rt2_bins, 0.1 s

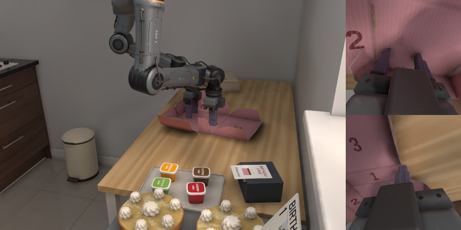R 290 -61 65, 2 -1 -100, -62 -79 0, 0. L 251 175 14, 0 0 -100, -62 -79 0, 60. Base. Camera -83 -1285 648, 15 91 -39, 99 -17 -2

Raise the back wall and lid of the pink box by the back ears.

0 125 132 132 122 121 128 255 128 128 128 128 128 128 92 128 128 128
